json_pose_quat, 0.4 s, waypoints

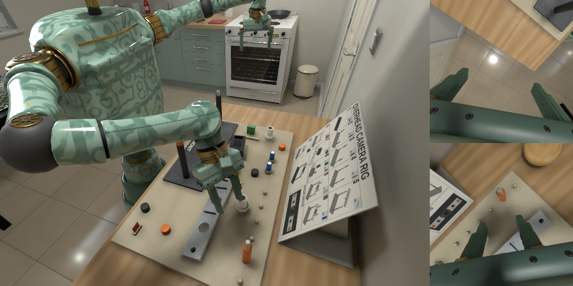R 565 -263 179, 35 -23 -91, -53 -85 1, 50. L 434 452 323, -1 7 -100, -94 -35 -1, 110. Base. Camera 677 -558 632, -33 69 -64, 92 38 -5
{"right": {"position": [0.565, -0.263, 0.179], "rotation": [0.063, 0.938, -0.270, 0.207], "gripper": 0.050}, "left": {"position": [0.434, 0.452, 0.323], "rotation": [0.023, -0.822, 0.569, 0.024], "gripper": 0.110}, "base": [0.000, 0.000, 0.000]}

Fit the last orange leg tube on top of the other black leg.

{"right": {"position": [0.630, -0.311, 0.135], "rotation": [0.062, 0.937, -0.246, 0.238]}}
